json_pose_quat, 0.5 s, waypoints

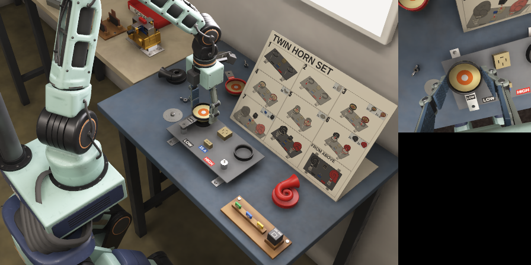R 441 -14 75, 0 0 -100, -2 -100 0, 71. Base. Camera -252 -791 1056, 46 52 -72, 76 -65 1
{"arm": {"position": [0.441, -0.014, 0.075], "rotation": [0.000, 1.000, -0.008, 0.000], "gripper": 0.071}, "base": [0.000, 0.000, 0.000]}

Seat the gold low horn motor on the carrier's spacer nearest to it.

{"arm": {"position": [0.440, -0.014, 0.064], "gripper": 0.058}}
